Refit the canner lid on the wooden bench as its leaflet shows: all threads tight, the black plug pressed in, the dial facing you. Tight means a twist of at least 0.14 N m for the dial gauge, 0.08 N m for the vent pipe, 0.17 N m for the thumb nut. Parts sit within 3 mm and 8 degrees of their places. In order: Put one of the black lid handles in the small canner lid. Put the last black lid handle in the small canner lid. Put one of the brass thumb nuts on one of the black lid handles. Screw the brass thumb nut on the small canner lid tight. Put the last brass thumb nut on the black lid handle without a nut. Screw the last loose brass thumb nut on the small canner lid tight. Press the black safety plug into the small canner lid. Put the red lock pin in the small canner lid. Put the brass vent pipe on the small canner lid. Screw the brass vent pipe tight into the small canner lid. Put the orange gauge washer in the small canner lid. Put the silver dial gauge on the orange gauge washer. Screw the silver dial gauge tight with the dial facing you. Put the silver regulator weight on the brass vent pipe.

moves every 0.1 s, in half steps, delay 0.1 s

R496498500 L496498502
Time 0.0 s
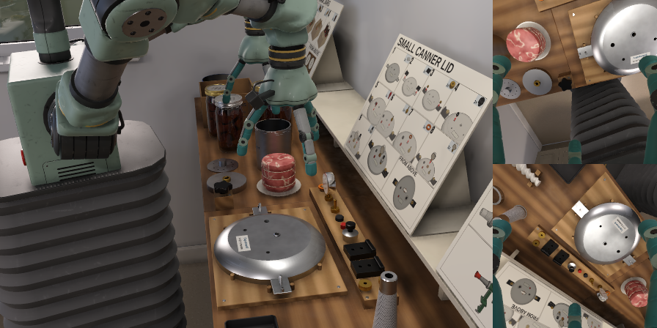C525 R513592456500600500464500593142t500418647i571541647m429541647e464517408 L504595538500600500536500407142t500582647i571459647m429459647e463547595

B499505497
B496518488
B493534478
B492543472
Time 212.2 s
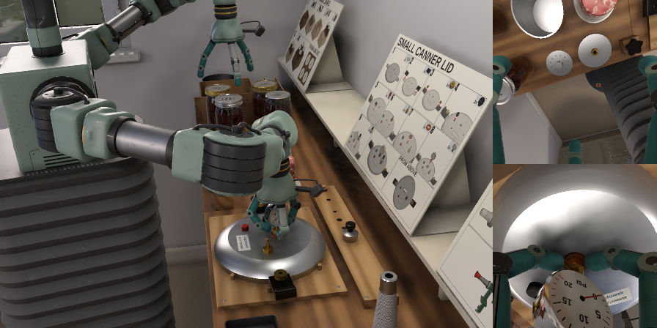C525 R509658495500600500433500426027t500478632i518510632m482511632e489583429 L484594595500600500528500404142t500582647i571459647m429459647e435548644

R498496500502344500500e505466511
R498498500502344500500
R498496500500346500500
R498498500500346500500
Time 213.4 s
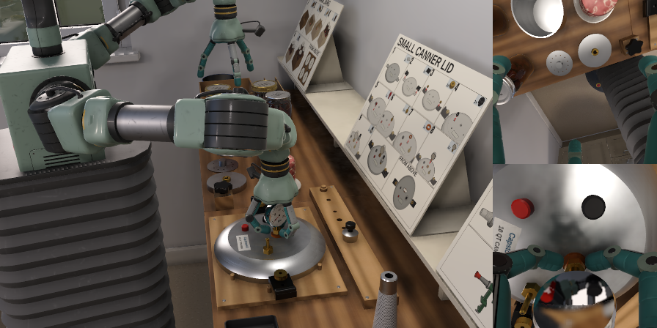C525 R509658495500600500600500509027t500478632i518510632m482511632e491570433 L484594595500600500528500404142t500582647i571459647m429459647e435548644

R498498500
hold
hold
Rt500505500i496498500m504498500
hold
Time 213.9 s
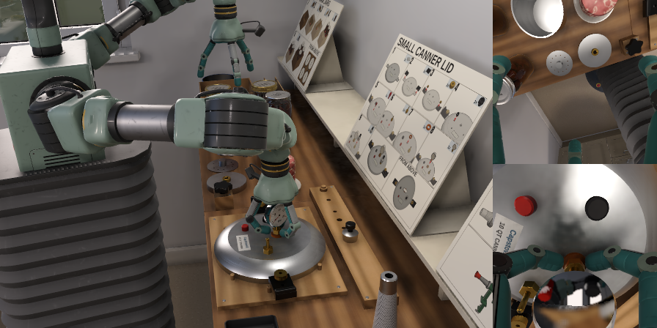C525 R509658495500600500599500512027t500478632i518510632m482511632e491570433 L484594595500600500528500404142t500582647i571459647m429459647e435548644

Rt500505500i496498500m504498500
Rt500504500i496498500m504497500
Rt500499500i496498500m504497500
Rt500500499i498499499m501499499
Rt500504497i494496495m506496495
Rt500509495i490494492m510494492
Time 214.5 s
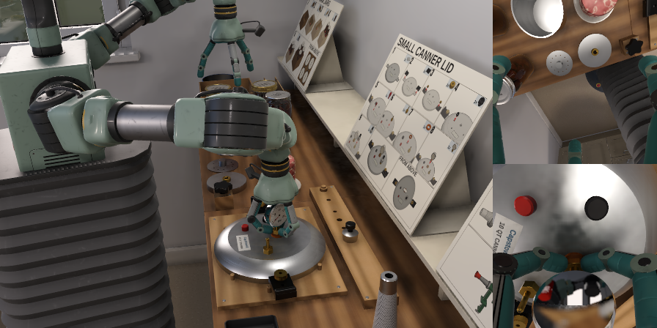C525 R509658495500600500599500512017t500482633i514508633m487508633e491570433 L484594595500600500528500404142t500582647i571459647m429459647e435548644

R496496500500524500500t500509495i488494491m511494491
R496496500500568500500i489494492m511494492
R496496500500610500500
R498496500500634500500
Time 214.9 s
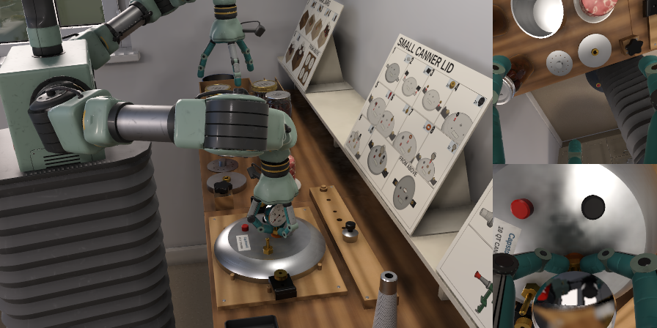C525 R509658495500600500600500501014t500485632i513507632m487508632e491570433 L484594595500600500528500404142t500582647i571459647m429459647e435548644

R498496500500642500500
R498496500500644500500e500522498
R498496500500644498500
R498496500500644498500
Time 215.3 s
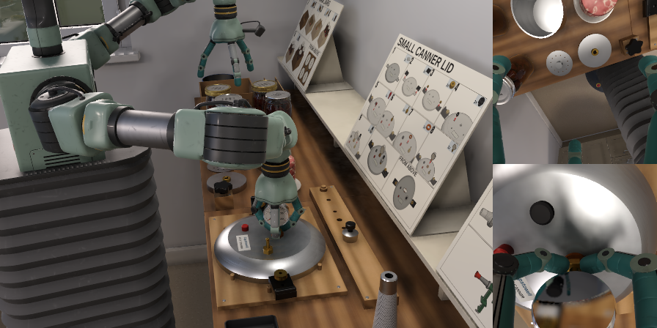C525 R509658495500600500573500431014t500485632i513507632m487508632e490575431 L484594595500600500528500404142t500582647i571459647m429459647e435548644

R498496500500644500500
R498496500500644500500
R498496500500644500500
R498496500498644500500
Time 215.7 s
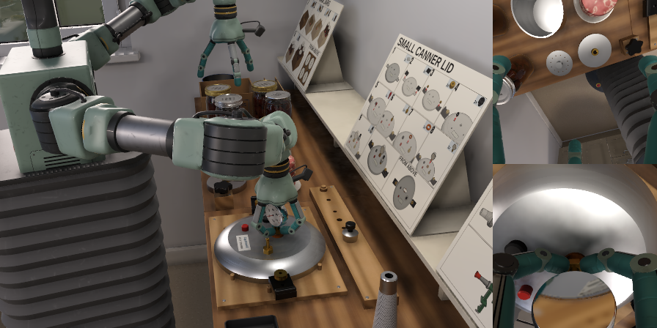C525 R509658495500600500501500400014t500485632i513507632m487508632e490578430 L484594595500600500528500404142t500582647i571459647m429459647e435548644

R498496500500644500500
R498496500500644500500
R498496500500644500500
R498496500500644500500
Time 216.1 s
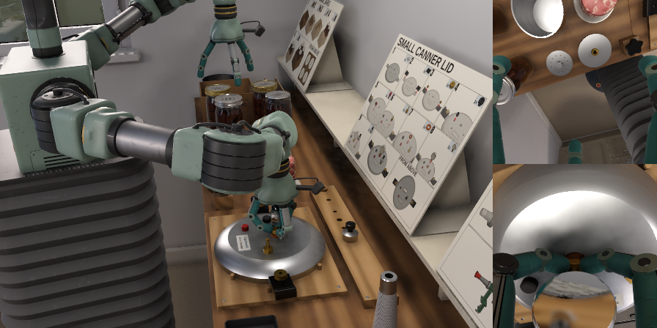C525 R508658495500600500429500430014t500485632i513507632m487508632e489583429 L484594595500600500528500404142t500582647i571459647m429459647e435548644

R498496500500644500500
R498496500500644500500e498526502
R498496500500644500500
R498496500500644500500
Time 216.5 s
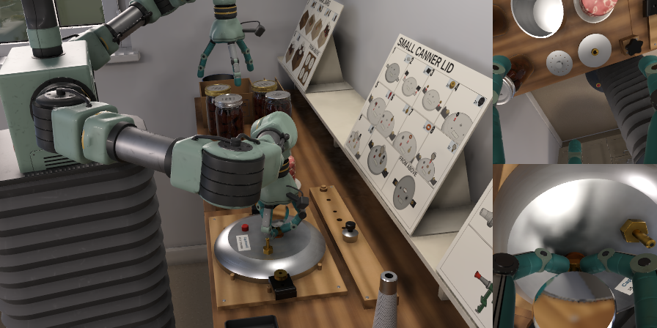C525 R508658495500600500400500503014t500485632i513507632m487508632e488588428 L484594595500600500528500404142t500582647i571459647m429459647e435548644

R498496500500646500500
R498496500500644500500
R498498500500644500500
R498498500500644500500
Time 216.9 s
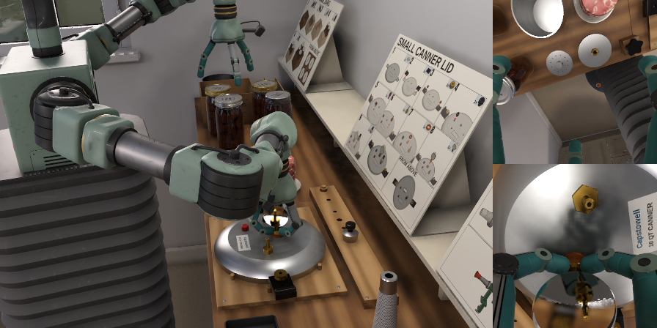C525 R508659495500600501433500574014t500485632i513508632m487508632e487593427 L484594595500600500528500404142t500582647i571459647m429459647e435548644

R498498500500644500500
R498496500500644500500
R498496500500620500500e499522506
R498496500500578500500
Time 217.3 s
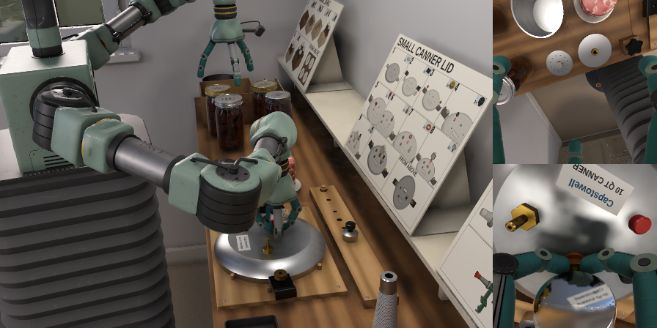C525 R509659495500600500507500600014t500485632i513507632m487508632e486599428 L484594595500600500528500404142t500582647i571459647m429459647e435548644

hold
hold
hold
hold
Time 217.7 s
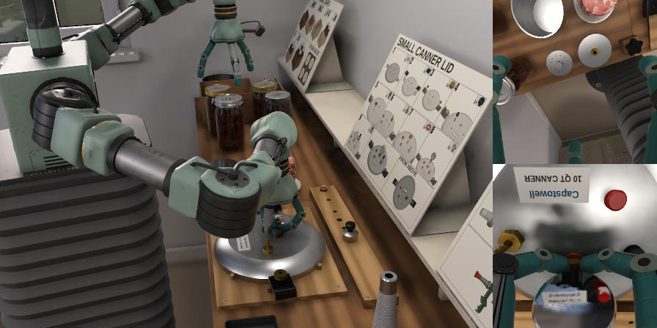C525 R509659495500600500540500592014t500485632i513507632m487508632e486600428 L484594595500600500528500404142t500582647i571459647m429459647e435548644

R498496500500496500500t500505497i492494494m508495494
R498496500500484500500t500502499i497498498m503498498
R498496500500446500500t500499500i501500500m499500500
R498498498500404500500t500498500i502501500m498501500
R498498498500370500500t500497500i503501500m497502500
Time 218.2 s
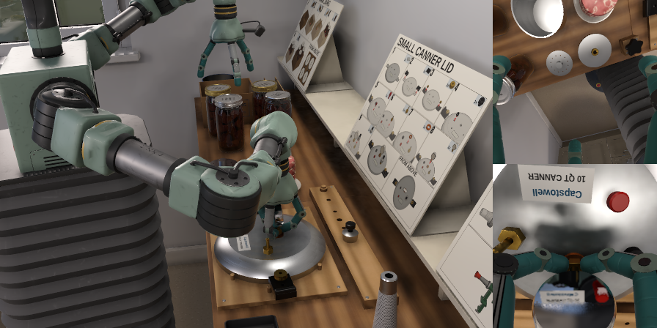C525 R509658495500600500532500595016t500484632i513508632m486508632e486599428 L484594595500600500528500404142t500582647i571459647m429459647e435548644

R498498500500356500500t500496500i503502500m497503500
R498498500500352500500i503501500
R498498500500352500500
R496496500500352500500m499501500
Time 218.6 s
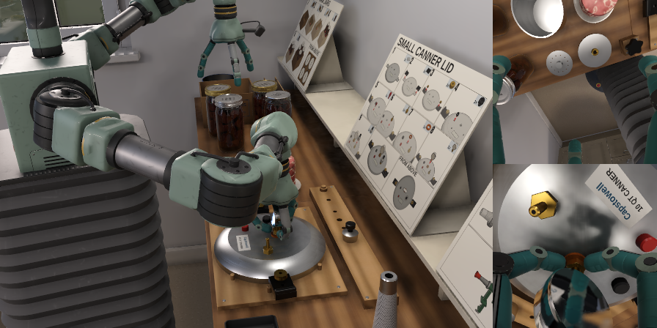C525 R509659495500600500459500591024t500480632i517510632m483510632e487595428 L484594595500600500528500404142t500582647i571459647m429459647e435548644

R496496500500352500500m499500500
R496496500500352500500i501501500
R498498500500352500500
R498498500500352500500
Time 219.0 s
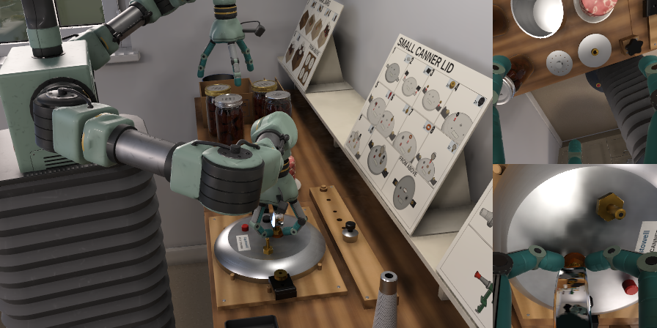C525 R509659495500600500405500531026t500479632i518510632m482511632e488590428 L484594595500600500528500404142t500582647i571459647m429459647e435548644

R498498500500352500500e509464511
R498496500500352500500
R498496500500352500500
R498496500500352500500
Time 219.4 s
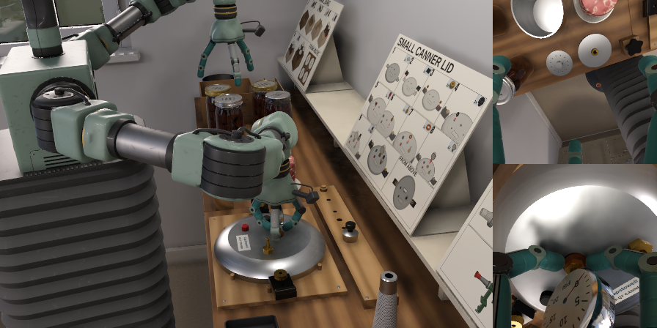C525 R509659495499600500413499451027t500479632i519511633m482510632e489584429 L484594595500600500528500404142t500582647i571459647m429459647e435548644

R496498500500352500500
R498498500500352500500
R498498500500352500500
R498496500500350500500
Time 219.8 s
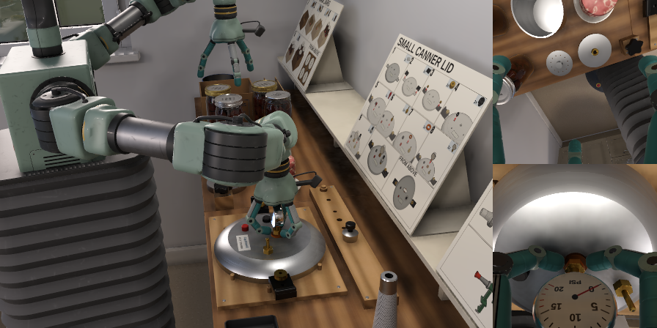C525 R509659495500600500477499403027t500479632i519511633m482510632e490580430 L484594595500600500528500404142t500582647i571459647m429459647e435548644

R498496500502358500500
R496496500502398500500
R498498500500444500500
R496498498500480500500
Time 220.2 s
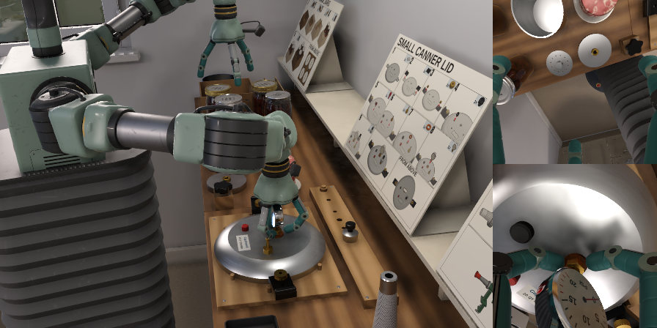C525 R509659495500600500552500415027t500479632i519511633m482510632e490576431 L484594595500600500528500404142t500582647i571459647m429459647e435548644

hold
R498496500
hold
Rt500505500i496497500m504498500
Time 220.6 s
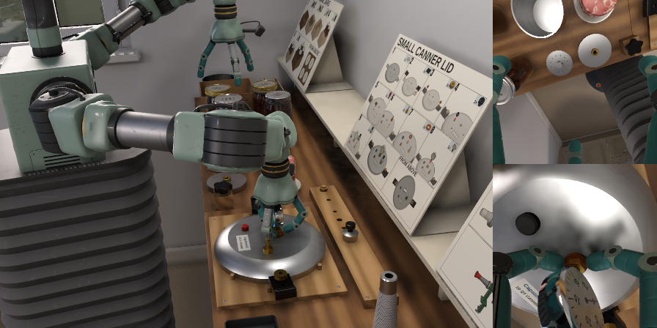C525 R508659495500600500560500420027t500479632i519511633m482510632e490575431 L484594595500600500528500404142t500582647i571459647m429459647e435548644

hold
R498498500i496497500m504498500
Rt500504500i496498500m504498500
Rt500498500i496498500m504497500
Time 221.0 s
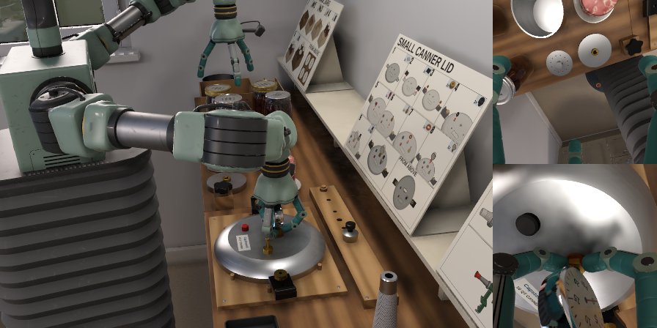C525 R509658495500600500559500420018t500483632i515508633m486509632e490575431 L484594595500600500528500404142t500582647i571459647m429459647e435548644

Rt500499500i499500500m500499500
Rt500504497i493496495m507496495
Rt500511494i486493489m513492489
Rt500514491i482490485m518490485
Rt500511493i485492488m515491488
R496496500500522500500t500508495i489493491m512494491
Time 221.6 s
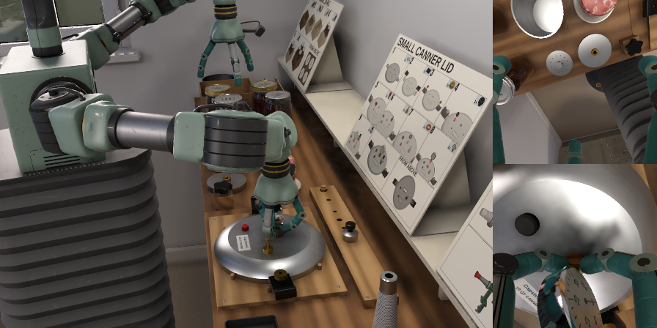C525 R509659495500600500559500420014t500485632i512507632m487507632e490575431 L484594595500600500528500404142t500582647i571459647m429459647e435548644

R496496500500564500500
R496496500500604500500
R496496500500630500500
R498498500500636500500e500522500
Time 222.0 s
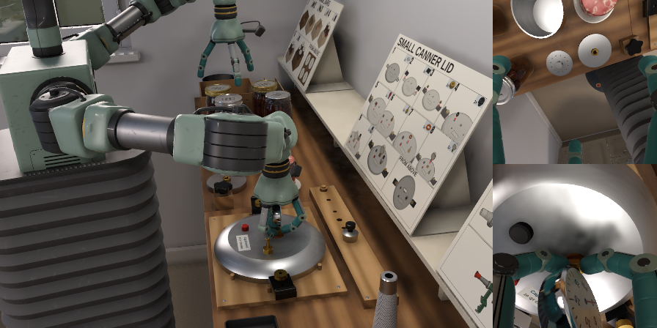C525 R509659495500600500536500407014t500485632i512507632m487507632e490577430 L484594595500600500528500404142t500582647i571459647m429459647e435548644

R498498500498638500500t500509494i487492490m514493490
R498496500498638500500t500510493i485491488m516492488
R498498500498640500500t500512492i484490486m517491486
R498496500500640500500
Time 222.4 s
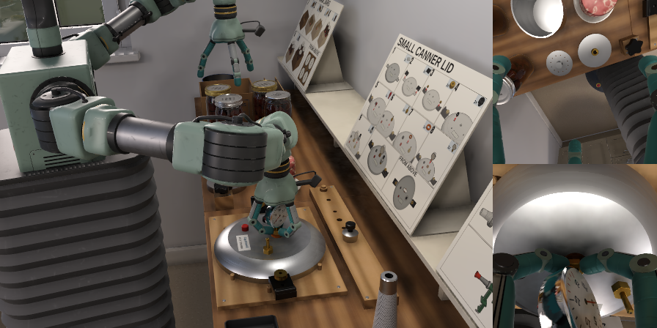C525 R509659495499600500462500408014t500485631i512508632m487507632e489580430 L484594595500600500528500404142t500582647i571459647m429459647e435548644

R498496500500640500500
R498496500500638498500
R498496500500638500500
R498498500500638500500
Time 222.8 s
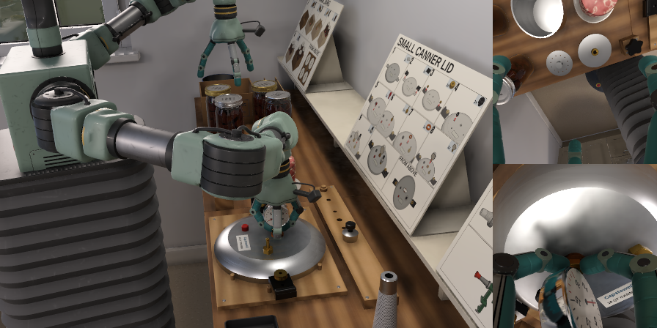C525 R509659495499600500408500461014t500485631i512508632m487507632e489585428 L484594595500600500528500404142t500582647i571459647m429459647e435548644

R498498500500640500500
R498498500498640500500
R498496500498640500500
R498498500500626500500
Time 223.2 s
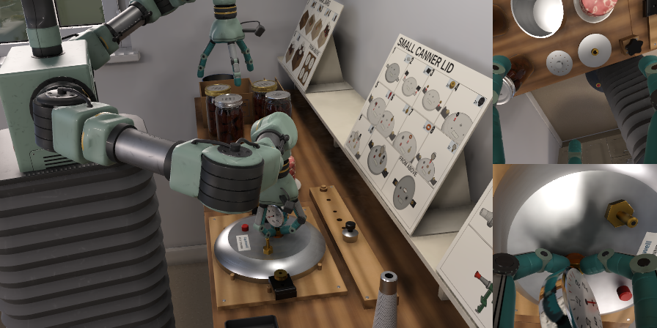C525 R508659495500600500407500537014t500485631i512508632m487507632e488590428 L484594595500600500528500404142t500582647i571459647m429459647e435548644

R498498500500604500500e498520502
R498498500500584500500
R498498500500572500500
R496498500500566500500
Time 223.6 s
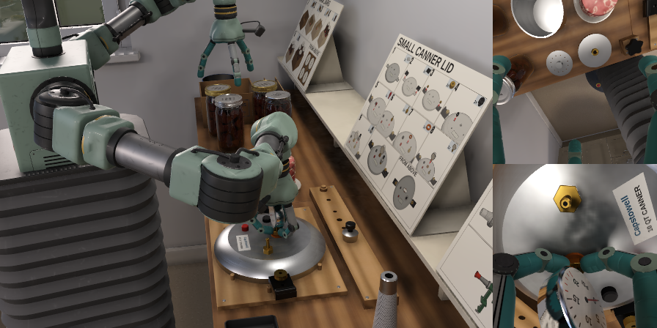C525 R509659495500600500446500584015t500485632i514507632m488509632e487594428 L484594595500600500528500404142t500582647i571459647m429459647e435548644

R496498500500566500500
R496498500500558500500t500512491i480493486
R496498500500546500500
R496498500500534500500i478495486m513485487
